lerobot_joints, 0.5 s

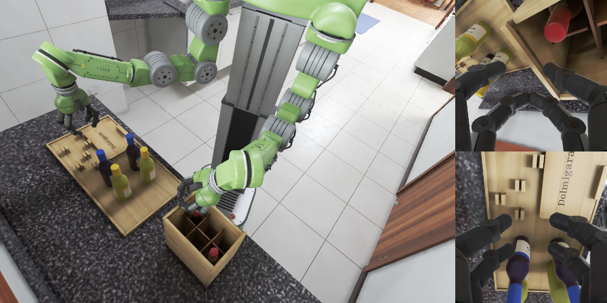R joints 36 4 83 28 115 154 -85, 463 -478 204, 0 0 -100, -96 28 0, 38, tips 19 -27 146, 18 27 147, -18 27 147, -18 -27 147. L joints -10 19 57 45 156 143 6, 589 -21 250, 3 -51 -86, 80 53 -29, 37, tips 18 19 146, 18 -34 147, -18 -6 146, -18 3 146. Torso joints 839. Base. Camera 890 113 874, -63 -11 -77, -34 93 15
{"right_j1.pos": 36.4, "right_j2.pos": 3.7, "right_j3.pos": 83.4, "right_j4.pos": 27.9, "right_j5.pos": 114.9, "right_j6.pos": 153.8, "right_j7.pos": -85.3, "right_grip.pos": 30, "right_thumb_x.pos": 18.7, "right_thumb_y.pos": -26.8, "right_thumb_z.pos": 146.4, "right_index_x.pos": 18.4, "right_index_y.pos": 27.0, "right_index_z.pos": 146.6, "right_middle_x.pos": -18.4, "right_middle_y.pos": 26.5, "right_middle_z.pos": 147.0, "right_ring_x.pos": -18.4, "right_ring_y.pos": -26.9, "right_ring_z.pos": 146.5, "left_j1.pos": -10.3, "left_j2.pos": 19.5, "left_j3.pos": 57.3, "left_j4.pos": 44.7, "left_j5.pos": 155.5, "left_j6.pos": 143.1, "left_j7.pos": 5.9, "left_grip.pos": 29, "left_thumb_x.pos": 18.2, "left_thumb_y.pos": 19.1, "left_thumb_z.pos": 146.2, "left_index_x.pos": 18.4, "left_index_y.pos": -34.1, "left_index_z.pos": 146.6, "left_middle_x.pos": -18.4, "left_middle_y.pos": -6.2, "left_middle_z.pos": 145.5, "left_ring_x.pos": -18.4, "left_ring_y.pos": 3.3, "left_ring_z.pos": 145.9, "t1.pos": 839.3, "forward.pos": 0.0, "left.pos": 0.0, "turn_left.pos": 0.0}

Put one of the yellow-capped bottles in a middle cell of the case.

{"right_j1.pos": 36.3, "right_j2.pos": 3.7, "right_j3.pos": 83.4, "right_j4.pos": 27.9, "right_j5.pos": 114.8, "right_j6.pos": 153.9, "right_j7.pos": -85.3, "right_grip.pos": 30, "right_thumb_x.pos": 18.7, "right_thumb_y.pos": -26.6, "right_thumb_z.pos": 146.8, "right_index_x.pos": 18.4, "right_index_y.pos": 27.1, "right_index_z.pos": 146.5, "right_middle_x.pos": -18.4, "right_middle_y.pos": 26.7, "right_middle_z.pos": 147.0, "right_ring_x.pos": -18.4, "right_ring_y.pos": -27.2, "right_ring_z.pos": 146.7, "left_j1.pos": -28.2, "left_j2.pos": 15.5, "left_j3.pos": 57.6, "left_j4.pos": 54.9, "left_j5.pos": 146.0, "left_j6.pos": 135.9, "left_j7.pos": 27.9, "left_grip.pos": 30, "left_thumb_x.pos": 18.2, "left_thumb_y.pos": 19.8, "left_thumb_z.pos": 147.0, "left_index_x.pos": 18.4, "left_index_y.pos": -34.4, "left_index_z.pos": 146.7, "left_middle_x.pos": -18.4, "left_middle_y.pos": 25.8, "left_middle_z.pos": 124.6, "left_ring_x.pos": -18.4, "left_ring_y.pos": -29.4, "left_ring_z.pos": 123.0, "t1.pos": 839.2, "forward.pos": 0.0, "left.pos": 0.0, "turn_left.pos": 0.0}
